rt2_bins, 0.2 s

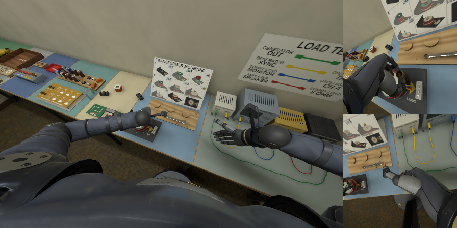R 342 -150 227, -14 80 -58, 60 -40 -70, 30, tips 86 61 87, 21 106 124, 4 107 125, -13 107 121, -29 103 103. L 458 208 93, 0 0 -100, -92 -39 0, 8, tips 18 -31 106, 18 -62 108, 6 -45 63, -10 -42 56, -22 -42 51. Base. Head 10 57. Camera 119 12 734, 53 9 -84, 17 -99 0

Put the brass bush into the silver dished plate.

0 128 128 128 128 128 128 175 128 128 128 128 128 128 128 128 128 128 128 128 128 128 128 121 162 128 127 128 151 255 128 128 128 128 128 128 128 128 128 128 128 128 128 128 128 128 128 128 128 128
